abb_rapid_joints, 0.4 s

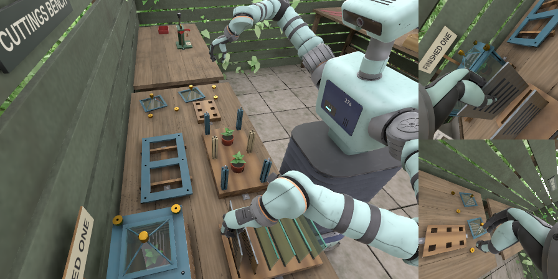R joints 147 97 -118 116 -133 107 -128, 476 -380 292, 0 0 -100, 71 -70 0, 29, tips 13 19 104, 20 60 105, 6 60 105. L joints 75 80 -57 100 92 -72 57, 596 315 150, 1 1 -100, -99 10 -1, 0, tips 13 -32 105, 20 -45 105, 5 -45 105. Torso joints 197. Base. Camera 700 526 690, -14 -71 -69, -98 20 -1
T_ROB_R: MoveAbsJ [147.0,96.7,-118.5,116.5,-133.2,107.1,-128.1], vmax, fine, tool0;
T_ROB_R: g_MoveTo 28.7;
T_ROB_R: Set_thumb [12.7,18.8,104.4];
T_ROB_R: Set_index [19.7,59.8,105.4];
T_ROB_R: Set_middle [5.6,60.4,105.3];
T_ROB_L: MoveAbsJ [74.8,79.6,-56.9,99.7,91.8,-71.5,56.9], vmax, fine, tool0;
T_ROB_L: g_MoveTo 0.4;
T_ROB_L: Set_thumb [12.6,-31.7,104.5];
T_ROB_L: Set_index [19.5,-44.8,105.5];
T_ROB_L: Set_middle [5.0,-44.7,105.2];
Set_torso [196.5];
Set_base [0.0,0.0,0.0];

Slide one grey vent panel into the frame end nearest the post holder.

T_ROB_R: MoveAbsJ [146.6,96.6,-118.5,116.5,-133.1,106.7,-127.8], vmax, fine, tool0;
T_ROB_R: Set_thumb [12.9,18.9,104.5];
T_ROB_R: Set_index [20.2,59.6,105.4];
T_ROB_R: Set_middle [5.5,60.0,105.2];
T_ROB_L: MoveAbsJ [85.1,77.5,-55.3,99.1,106.6,-79.0,46.2], vmax, fine, tool0;
T_ROB_L: g_MoveTo 0.0;
T_ROB_L: Set_thumb [13.0,-38.0,102.7];
T_ROB_L: Set_index [19.1,-41.6,104.4];
T_ROB_L: Set_middle [4.7,-42.0,104.0];
Set_torso [197.7];
